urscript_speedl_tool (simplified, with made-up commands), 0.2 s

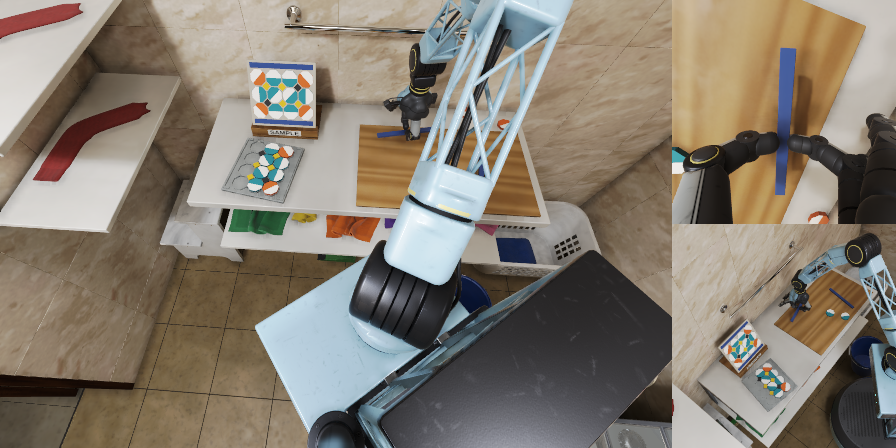R 246 800 811, 0 100 6, -15 -6 99, 8, tips 0 -18 158, 30 111 168, 0 14 160, -30 111 168. Camera 854, 0 88 48, 100 0 0

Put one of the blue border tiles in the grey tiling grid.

speedl(in_tool([0.260, -0.048, -0.102, -0.04, 0.09, -0.97]), a=5)
rq_move(255)
set_thumb([0.000, 0.000, 0.000])
set_index([0.000, 0.005, -0.005])
set_middle([0.000, 0.000, 0.000])
set_ring([0.000, 0.000, 0.000])
